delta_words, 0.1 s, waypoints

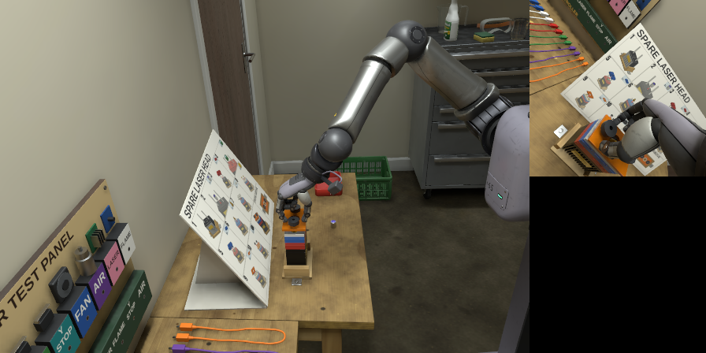R 13 576 810, 0 100 0, -99 0 12, 19, tips 12 17 104, 13 60 105, 6 37 62, -9 34 55. Base. Camera 734, -5 49 87, 100 10 0

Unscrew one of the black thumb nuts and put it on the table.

R left 3 up 1 near 6 tipaway 0 close 1t500502500i500499500m500500500r500500500 B500500500
